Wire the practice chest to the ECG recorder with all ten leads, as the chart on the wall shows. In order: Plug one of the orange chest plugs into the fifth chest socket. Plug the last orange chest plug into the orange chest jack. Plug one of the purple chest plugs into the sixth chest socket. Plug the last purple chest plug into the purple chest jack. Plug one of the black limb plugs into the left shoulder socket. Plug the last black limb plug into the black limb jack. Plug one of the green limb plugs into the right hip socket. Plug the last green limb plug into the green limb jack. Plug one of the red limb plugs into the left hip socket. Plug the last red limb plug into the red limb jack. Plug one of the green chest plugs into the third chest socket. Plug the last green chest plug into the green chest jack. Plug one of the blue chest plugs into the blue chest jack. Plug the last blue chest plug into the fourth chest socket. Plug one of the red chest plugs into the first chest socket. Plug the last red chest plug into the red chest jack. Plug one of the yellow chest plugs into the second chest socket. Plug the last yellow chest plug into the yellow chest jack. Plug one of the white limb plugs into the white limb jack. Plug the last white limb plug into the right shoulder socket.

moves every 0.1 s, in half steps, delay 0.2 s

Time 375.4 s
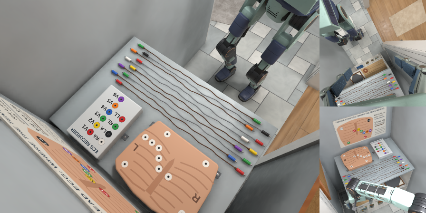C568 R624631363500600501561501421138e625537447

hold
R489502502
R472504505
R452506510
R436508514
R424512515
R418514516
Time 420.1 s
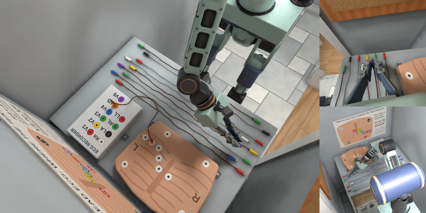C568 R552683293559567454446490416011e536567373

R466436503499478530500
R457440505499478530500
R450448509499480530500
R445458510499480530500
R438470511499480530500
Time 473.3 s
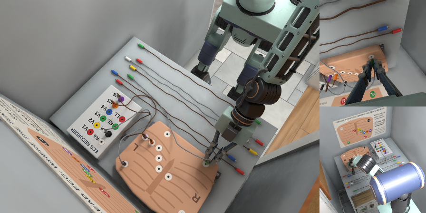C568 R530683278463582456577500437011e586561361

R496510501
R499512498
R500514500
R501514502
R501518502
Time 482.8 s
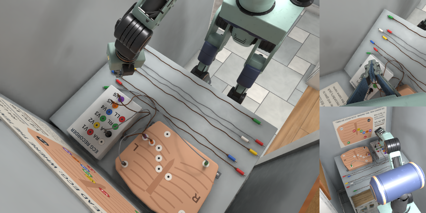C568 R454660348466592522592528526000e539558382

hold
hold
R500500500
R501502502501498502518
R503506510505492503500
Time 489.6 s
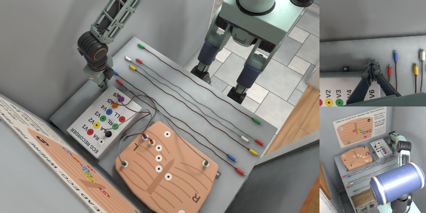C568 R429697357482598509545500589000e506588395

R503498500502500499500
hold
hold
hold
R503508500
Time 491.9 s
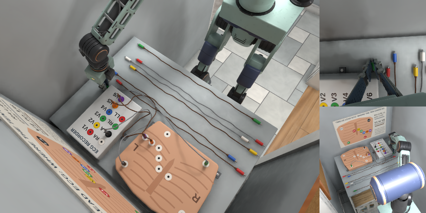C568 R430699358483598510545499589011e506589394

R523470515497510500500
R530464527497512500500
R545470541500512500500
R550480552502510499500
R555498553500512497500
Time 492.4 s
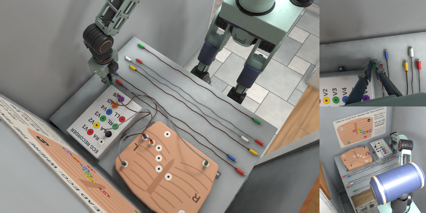C568 R436693362483598509551501586011e509581397

R556514547500512497500
R544526533502512499500
R529528515502512499500
R517526504502508499500
R507518499500504500500
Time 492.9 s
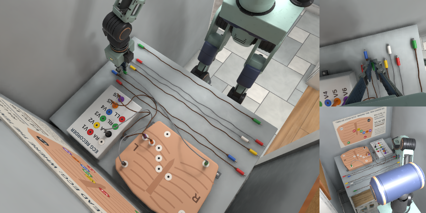C568 R448695374484598511559501580011e515569402

R504510499500502500500
hold
R500500500
hold
R500500500500500500510
R500500500500500500507
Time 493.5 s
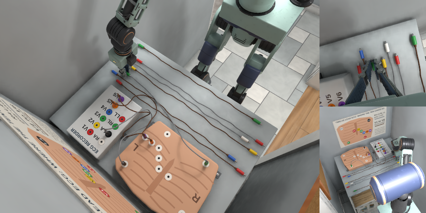C568 R451699374485598512563500578011e515570400

hold
hold
R500498500
R503490497504500505500
R506482495508500509500
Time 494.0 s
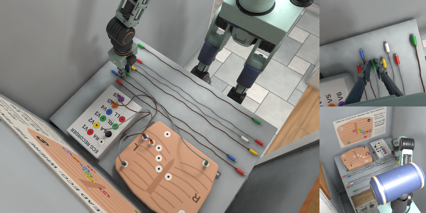C568 R451699374485598512563500578018e515570400

R512480490514500517500
R518484487519500523500
R521486482522500526500
R521490482522502526500
R521492482522502526500
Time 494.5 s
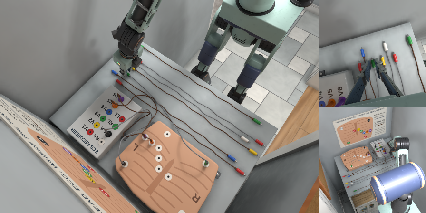C568 R453695372474594521563500578018e523566391

R524494482522500526500
R526498481523500527500
R524498482523500527500
R524500482522500526500
R524500482522500526500
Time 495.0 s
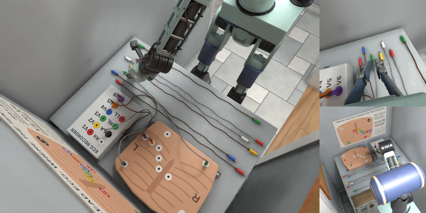C568 R458693368454581537563500577018e539569369

R523500483518500521500
R518502484513500515500
R509500492508500509500
hold
hold
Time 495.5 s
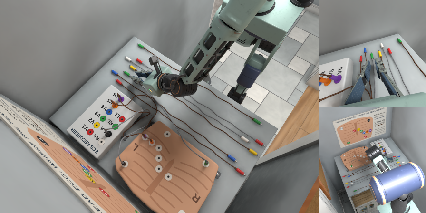C568 R465692363437559551563500578018e551579354

R501502502
R498502501
R485504513
R468506524
R461512531
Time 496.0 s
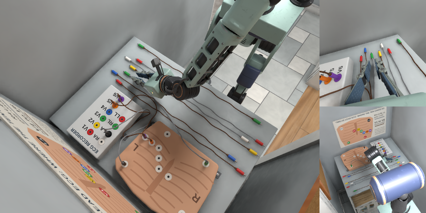C568 R465692362436557552563500578018e552580353

R461516528
R470518523
R479520515
R489520509
R495516504
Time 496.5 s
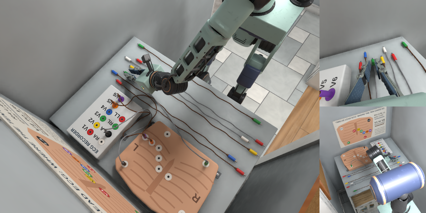C568 R456696369437557552563499577018e546583353

R498508501
hold
hold
R498504501497500500491
R498504501497500500491
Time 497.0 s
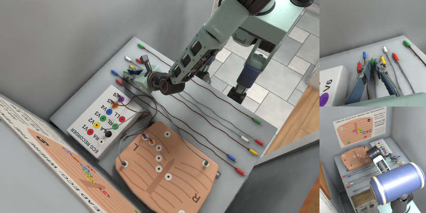C568 R455699370437557552563500578018e545586352

R500504500500500500482
hold
hold
hold
R499496496
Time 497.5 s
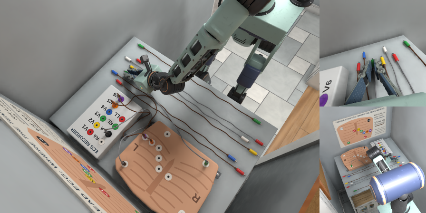C568 R455699371437557552563500577011e545586352

R498480491497500500500
R498460488492504499500
R497444487486508496500
R495436485479514494500
R495436485474518494500
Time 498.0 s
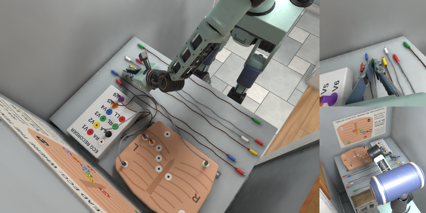C568 R454693369438560550565503576011e545582354

R496436483469520495500
R496436480468522493500
R495438478468522493500
R492440472468522493500
R495446470471520493500
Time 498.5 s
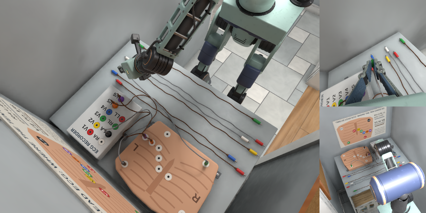C568 R453676364450576542578518561011e543565370

R496448464469520495500
R496456459468520493500
R495462454468520493500
R494470450468522493500
R497480447468520493500
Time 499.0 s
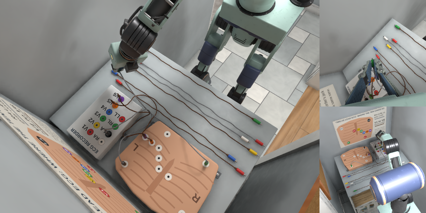C568 R452662354461588526589528537011e541558381

R497488444468520493500
R497494444469520495500
R498498442468520493500
R497500444468520493500
R498502442466520494500
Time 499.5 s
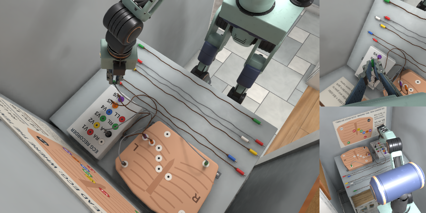C568 R451658339470595506595529511011e537558385

R499504443466522494500
R499512446468520493500
R496522449468520493500
R494534453468520493500
R493546464469520495500
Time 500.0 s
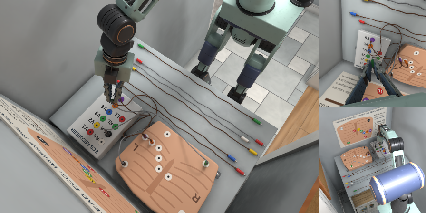C568 R451660324475595482596522483011e533560386

R492554472468520496500
R493558480466520494500
R492558488469520495500
R494552492472518495500
R495542494479512497500
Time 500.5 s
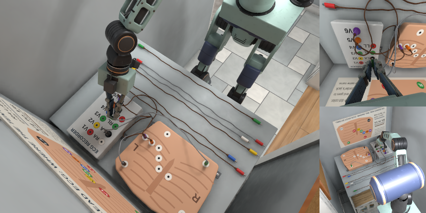C568 R449672315474589461592510462011e525564390

R497530497487508498500
R499518498493504498500
hold
R500502500
hold
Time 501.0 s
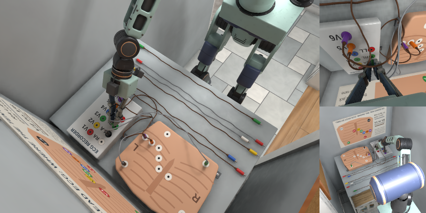C568 R448682314472582450587500451011e517570396

hold
hold
R502502499
R502506499
R502512499
R500514500
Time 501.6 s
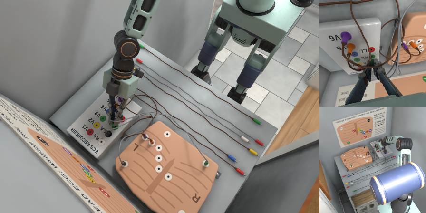C568 R448682313472582450587500451011e517570396

R500514500
R501514502
R503518503
R503522503
R503524503
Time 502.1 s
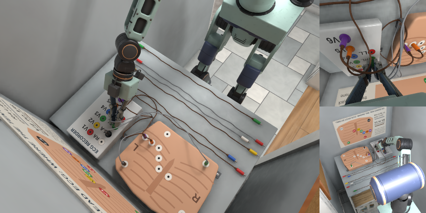C568 R448685313472582450587500451011e515572396

R503526503
hold
hold
R503512503
R501506502
